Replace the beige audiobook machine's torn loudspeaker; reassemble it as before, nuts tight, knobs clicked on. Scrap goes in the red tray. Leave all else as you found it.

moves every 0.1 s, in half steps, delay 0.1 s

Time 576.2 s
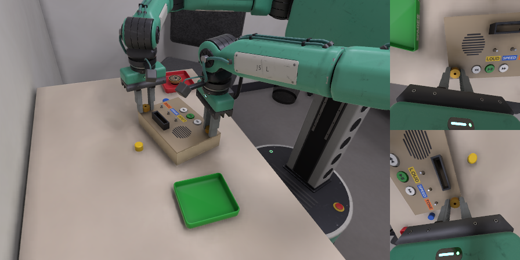C540 R472619406500600500410500456023e482560498 L518617386499600500468500595023e587543324

hold
hold
R502500500500450500510 L502500500500450500510
R502500500500400502509 L502500500500400500509e494492508
R502500500499376502500 L502498500500378500500
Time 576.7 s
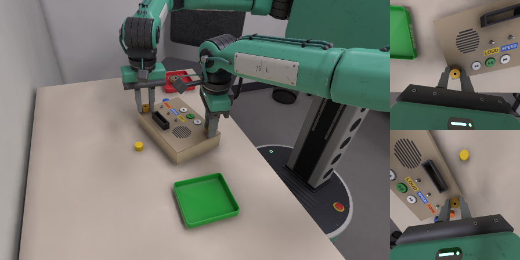C540 R472619406500600500410500457031e482560498 L518617386499600500469500595033e587543324

R502496500499374502500e500498498 L502496501500376500500e496486507
R502496500500374502500 L502498501500376500500
R502496500500374502500 L502498500498374500500e496486507
R502500501500376502500 L502500500500374500500
R502498501500376502500e501498496 L502498501500374500500e494486510
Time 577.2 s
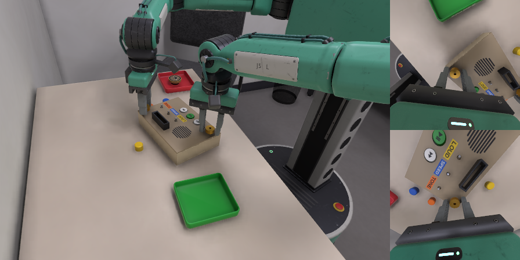C540 R472619406500600499499499400032e482560499 L518617385499600500401499515032e586539325

R502498500500374502500 L502498501500376500500e496482509
R502496500500374502500 L502496500500376500500
R504498501500376502500 L502498500500376500500e496484509
R502498500500376502500 L502498500500376500500
R502498500501374504500e500496492 L502498500500374500500e496478511
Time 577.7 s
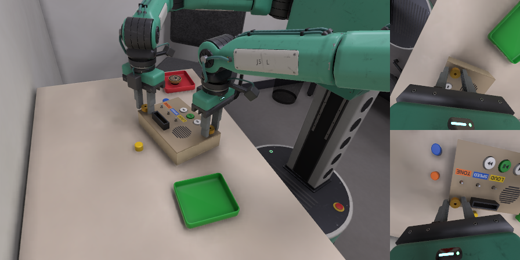C540 R472619406500600499589499455032e482560499 L518617386500600500443500418032e586535327

R502498500501376504500 L504498499500374500500
R504498499500376502500 L502498500500376500500e495478514
R502498500500376502500 L502498501500376500500
R502498501500376502500e501498494 L502498500500376500500e495476515
R502498501500374502500 L502498500500374500500
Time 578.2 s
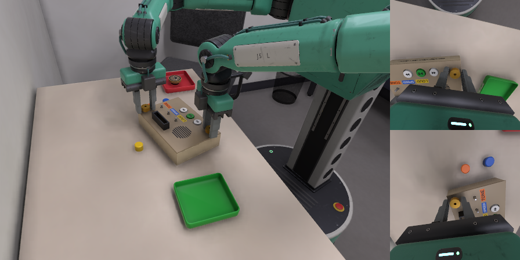C540 R472619406500600499580500561032e482560499 L518617386500600500549500413032e585528330

R502498500500374502500 L502498500499376502500
R502498500500376502500e501498494 L502498500498376500500e494474520
R502498500500376502500 L502498500500376500500
R502496500499384502500 L502498500500384500500e497470521
R502498500499424502500 L502498501500424502500
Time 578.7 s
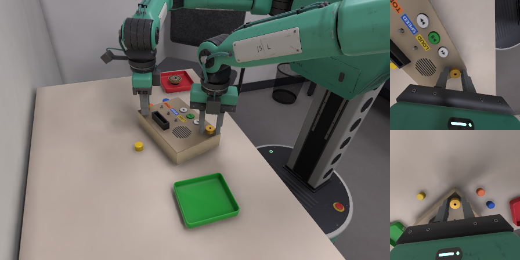C540 R472619406501600500480501598032e482559498 L518617386500600500600500506032e585521334

R502498501500470502500 L502496501500470502500
hold
L501498498500500500500
R502498500500508500468 L502500500500508500468
R502496500500550500500 L502500501500550500500
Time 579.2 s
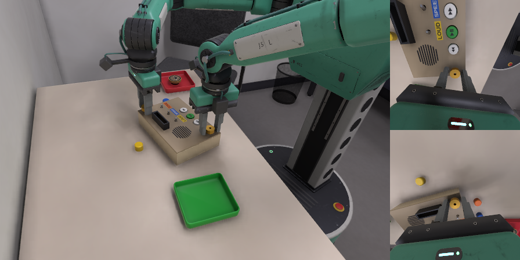C540 R472619406500600500449500586032e482559499 L518617386500600500592500539032e585518336

R502498500500596498500e499500496 L504498499500596500500e500530482
R502498500500620498500 L504498499500620500500
R502496500500624498500 L504498499500624500500e500536482
R502496500500624498500 L502498500500624500500
R502496500498624499500e500500498 L502498500500624500500e500532484
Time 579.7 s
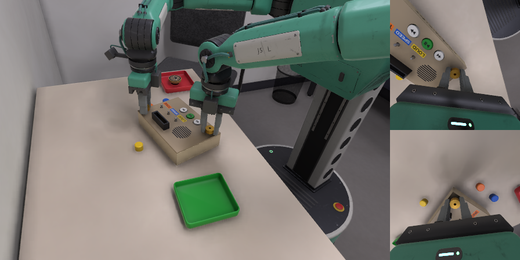C540 R472619406500600500524500597023e482559498 L518617386500600500593500463024e585524332

R504496499498624499500 L502498501500624500500
R504496499498626499500 L502498501500626500500e499530488
R504498499498626499500e499502496 L502498501502626500500e499520494
R504498499498624499500 L502498500500624500500
R504496499498624499500 L502498501500626500500
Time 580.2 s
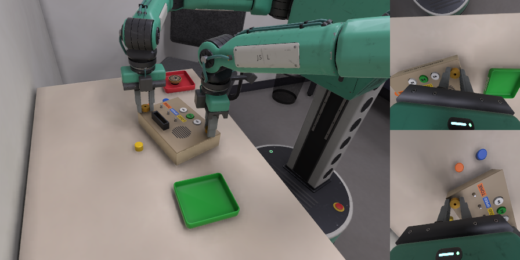C540 R472619406500600500598500521023e482559498 L518617386500600500507500400024e586531329

R504496499498624499500e500500500 L502498501500624500500
R502496500498626499500 L502498500500624500500
R502496500497624497500 L502498500500624500500e499522494
R502496500497624497500 L502498500500626500500
R502496500497624497500 L502498501500624500500e499518496
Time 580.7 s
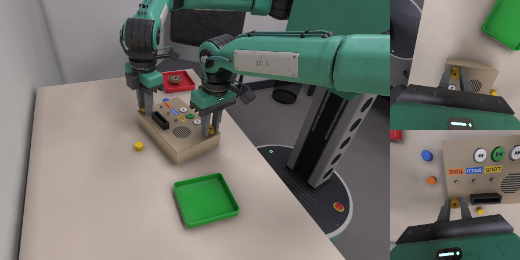C540 R472619406499600500561500421023e482559498 L518617385500600500413500450024e586537326

R504496501497626497500e500504500 L502498501500626500500
R504496499497626497500 L502498501500626500500
R502496500498626499500 L504498501500626500500
R502496500498624499500e499502496 L504500499502624500500e501520496
R502496500498624499500 L502498500500624498500
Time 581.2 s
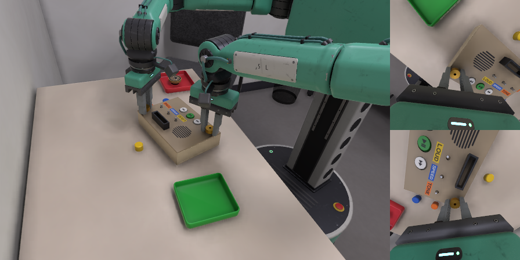C540 R472619406500600500456500410023e482561498 L518617386499600500417499556024e586542324

R502496501498616499500 L502498500500616500500e498510500
R502496500498576500500 L504498501500576500500
R502496500498532500500
hold
hold
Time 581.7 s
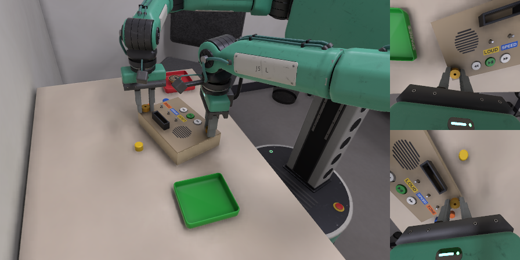C540 R472619406500600500405500468023e482561498 L518617386499600500481500598024e587543324

R502496501500450502510 L502498500500450498510
R502496501500400502509e500494498 L502498500500400500509
R502496500500376502500 L502498500500376500500e497490505
R502498500500374502500 L502498500500376500500
R502498500500374502500 L502496500498376500500e496480507
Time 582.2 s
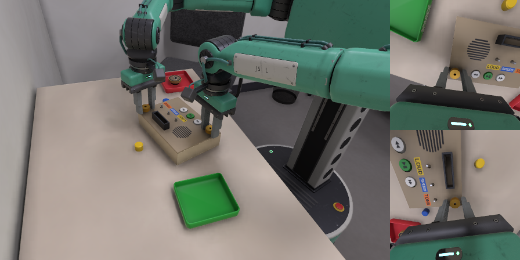C540 R472619406500600500437500423032e482560499 L518618386500600500432500573033e587542324

R502502501500376502500 L504500499500376500500
R502498500500376500500 L502496500500376500500e497484507
R502498500500374502500 L502498500500374500500
R502498500500374502500 L502498501500374500500e497484507
R502498501500376502500 L502498501500376500500
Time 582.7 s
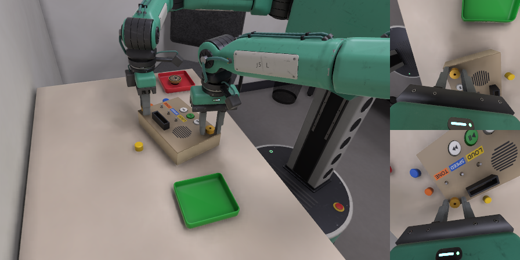C540 R472619406500600499542499409032e482560499 L518617386500600500404500471033e586538326

R502498501500376502500e501496494 L502498500500376500500e496482509
R504498501500376502500 L502498500500374500500
R502496500500374502500 L502498500500374500500e496478511
R502498500500374502500 L502498501500376500500
R502498500501376504500e500500492 L502496500500376500500
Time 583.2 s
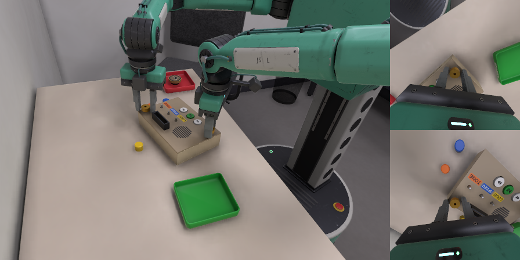C540 R472619406501600499600499498032e482560499 L518618386500600500485500401033e586532328

R502498500501376504500 L502498500500376500500
R504498499500376502500e501496496 L502498500500376500500e497478513
R502498501500374502500 L502498500500374500500
R502496501500374502500 L502496500500374500500e498474517
R502496500500376502500 L502498500500376500500
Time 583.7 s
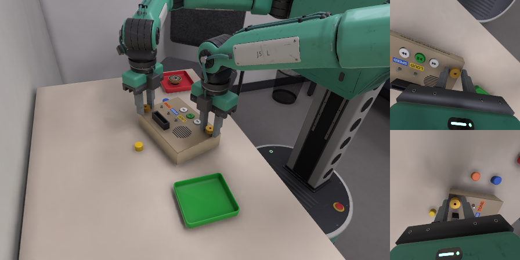C540 R472619406500600499545500589032e482559499 L518617386500600500582500443033e585526331

R502498500500376502500e501498494 L502498501498376500500e495470522
R502498500500384502500 L504498499498384500500
R502498500500424502500 L502498500500424502500
R502498500500470500500
L502498500500496500500
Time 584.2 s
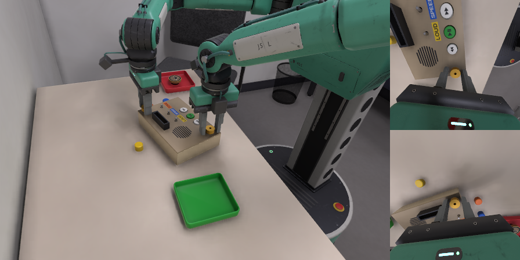C540 R472619406500600500451500587032e482559498 L518617386500600500593500537033e585519335

hold
L502498501500500500500
hold
hold
R504498499500550500468 L504498499500550500468e499514494
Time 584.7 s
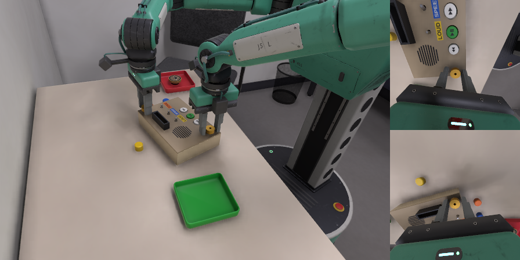C540 R472619406501600500449501586032e482559498 L518617386500600500592500539033e585519335

R502498500500600500500e499498496 L502498500500600500500e499514494
R502498500500622500500 L502498500500622500500e501536479
R502498500500624498500 L502498500500624500500
R504498499500624498500 L502498500500624500500e501542477
R502496500498624499500 L502498500500626500500e501530485
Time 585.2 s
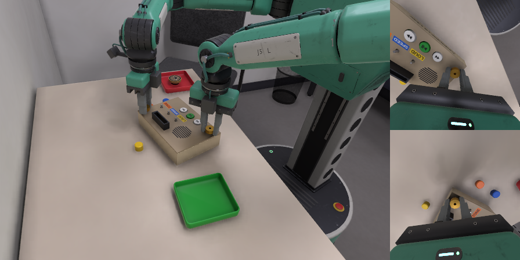C540 R472619406500600500535500594023e482559498 L518617386500600500588500453023e585525332

R502496500498624499500 L502498501502626500500
R502496500498626499500e499500496 L502498501502624500500e499530488
R502496500498626499500 L502498500502624500500
R504496499500624498500 L502498500500624500500e502524489
R504496499500624498500 L504498501500624500500
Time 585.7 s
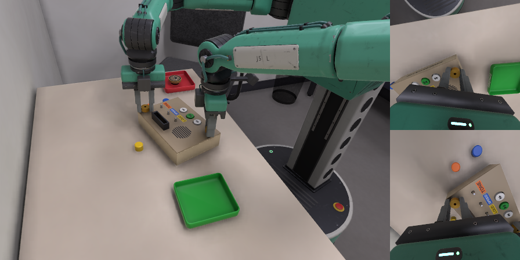C540 R472619406500600499600500509023e482559499 L518617386500600500496500400023e586532328

R504496499500624498500e499500496 L504498501500624500500e500522492
R502496501498626499500 L502498501500626500500
R502496501497624497500 L502498500500626500500e501520494
R502496500497624497500e500502498 L502498500502624500500e500510498
R502496500497626497500 L504498499500624500500
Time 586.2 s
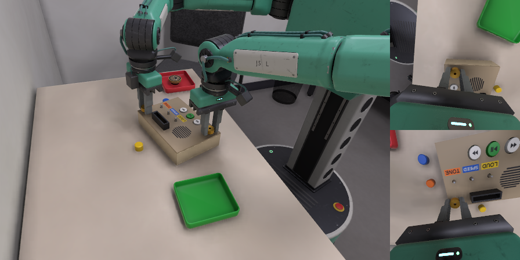C540 R472619406499600500553500415023e482560499 L518617386499600500408499460023e586537326

R502496500497626497500 L504498499500626500500
R502496501497624497500e500504500 L504500501500624500500
R502496500498626499500 L504498501500626498500
R502496500498626499500 L504498501500626498500e498518499
R502496500498624499500 L502498500500624498500
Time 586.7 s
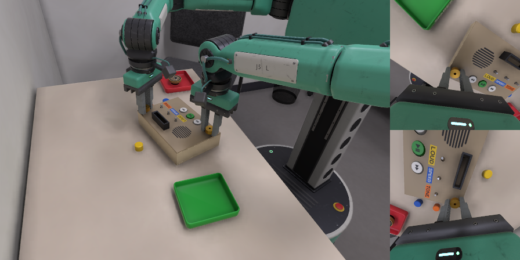C540 R472619406500600500446500416023e482560498 L518617386499600500424499565023e587541325

R502496500498616499500e500500498 L502498500500616498500e496514501
R502496500498576500500 L502498500500576500500
R502496500498530500500 L502498500500530500500
hold
hold
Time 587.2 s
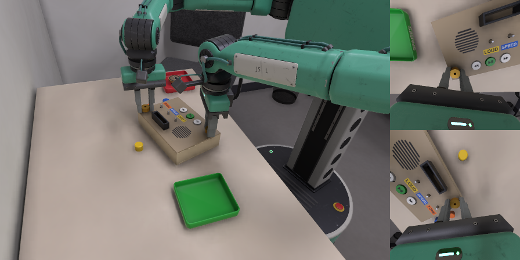C540 R472619406500600500405500468023e482560499 L518617386499600500481500598023e587544324

R502496501500450502510 L504498501500450500510
R502496501500400502509 L504498501500400500509e497490505
R504498499500376502500 L502498500500376500500
R502498500500376502500e499498496 L500498500500376500500e496486507
R502498500500374502500 L502500500500374498500
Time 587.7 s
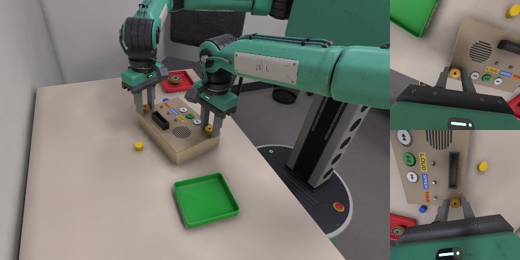C540 R472619406500600500446500416032e482560499 L518617386499600500424499565032e587542324

R502498500500376500500 L502498500500376500500e496486507
R504500501500374500500 L502498501500374500500
R502498501500376502500e499496496 L502498501500376500500e497484507
R502498501500376502500 L504498499500376500500
R502496500500374502500 L502496500498374500500e497484507
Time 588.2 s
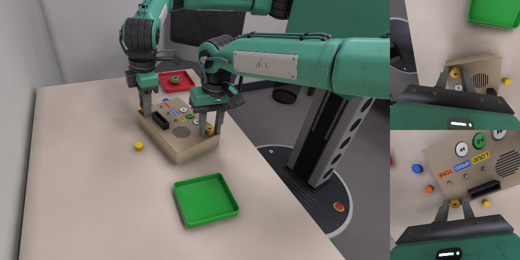C540 R472619406500600499552499414032e482560499 L518618386500600500408500461032e586538326

R502498500500374502500 L502498500500374500500
R502498500500374502500e501498494 L502498501500376500500e496482509
R502498500500376502500 L504498499500376500500
R502496500500376502500 L502496500500374500500e496478511
R502498501500376502500 L502498500500374500500
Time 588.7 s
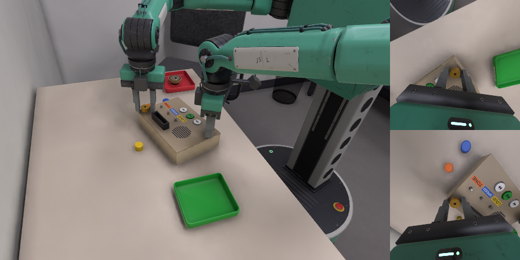C540 R472619406501600499600499510032e482559499 L518617386500600500496500400032e586533328

R502498501500376502500e499498496 L502498500500376500500e497476513
R502498500500374502500 L502500501500376500500
R502498500499376502500 L502498500498376500500e495476515
R502498500499374502500 L502498500500374500500
R502498501501374504500e499496496 L502496500500374502500e498472517
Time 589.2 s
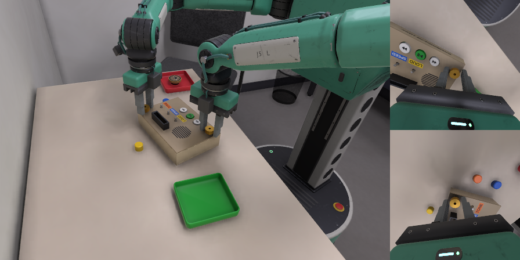C540 R472619406501600499535501594032e482559499 L518618385500600500588500452032e585527331

R504498499501374504500 L504498499500376500500
R504496499500384502500 L502496500500384500500e495472522
R502496500500426500500 L502498500500426500500
R500498500500470500500 L502498500498470500500
R502498500
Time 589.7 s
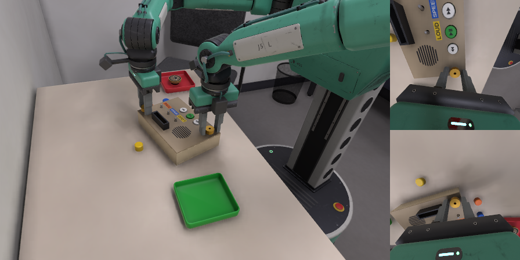C540 R472619406500600499449501586032e482559499 L518617386500600500592500538032e585519335

hold
R502496500500510500468 L502498501500510502468
R502498500500550500500 L502498501500550502500
R502498500500596500500e499498496 L502498500500596500500e500532482
R502498501500620498500 L502498500500620500500
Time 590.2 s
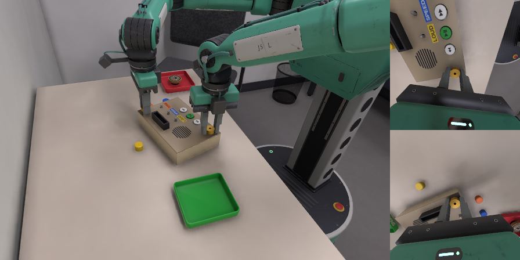C540 R472619406500600499469501595023e482559498 L518617386500600500599500517024e585520335

R502498501500624498500 L502498500502624500500e502532481
R502498500500626498500 L502498500502624500500
R502498500500624498500e499500496 L502498501500624500500e499526488
R504498499498626499500 L504500501500626500500
R504498499500624498500 L504498499500624500500
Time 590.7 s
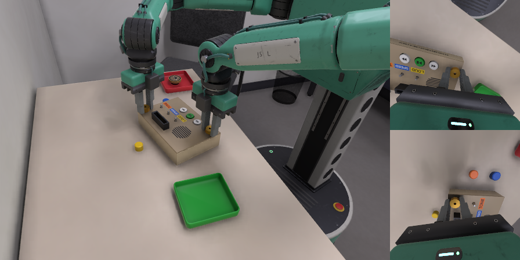C540 R472619406500600500572500570023e482559498 L518617386499600500559500419024e586528330

R502498500500626498500e499504496 L502498500500626500500e503532485
R502498500500624498500 L502498500500626498500
R502498501498626499500 L502498501500626498500e500524492
R502498501498626499500e500500500 L502498500500624500500
R502498501497626497500 L502498500500624500500
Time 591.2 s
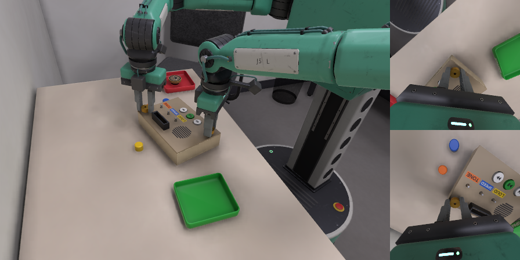C540 R472619406499600500594500465023e482560498 L518617386499600500453500412024e586535327

R502498500497624497500 L502498500500624500500e499524494
R502498500497624497500 L504498501500626500500
R502498500497626497500e499502496 L504500501500626500500e499516496
R502498500497624497500 L502500501500624500500
R502498500498624499500 L502498500500624500500e498516499
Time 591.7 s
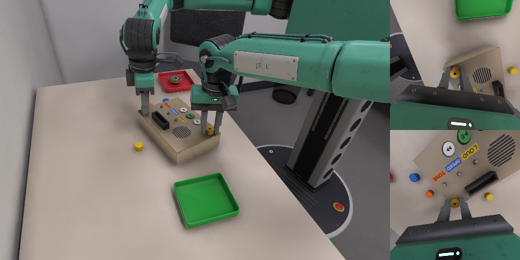C540 R472619406500600500510500400023e482560498 L518617386499600500400499504024e586539325

R502498500498624499500 L502498500500624500500
R502498500498626499500e500502500 L502498500500626500500e498518499
R502498500498626499500 L502498501500626500500
R502498500498616499500 L502498501500616500500e498510500
R502498500498576500500 L502498501500576500500
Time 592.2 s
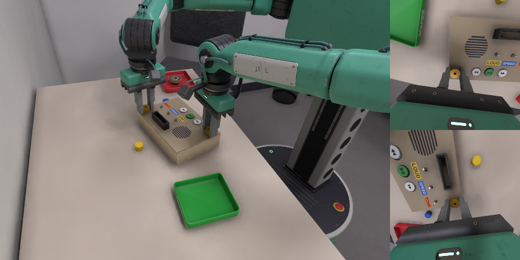C540 R472619406500600500415500447023e482560498 L518617386500600500459500591024e587544324

R502496500498530500500 L502498500
hold
R502496500498500500500
R502496500498492500510 L502498500500492500510
R502496500498450500509e500496500 L502498500500450500509
